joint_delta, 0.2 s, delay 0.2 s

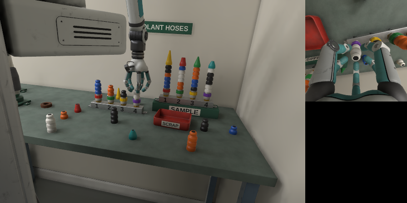R joints -29 47 108 0 25 -29, 492 236 986, 0 0 -100, 54 84 0, 47, tips 0 -32 146, 30 -10 146, 18 25 146, -18 25 146, -30 -10 146. Torso joints 911. Base. Camera -85 -428 1231, 68 65 -33, 70 -71 6

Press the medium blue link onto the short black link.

R501486505500509499497t500503501i497501501m499499500r501498500l501500500 B500500500
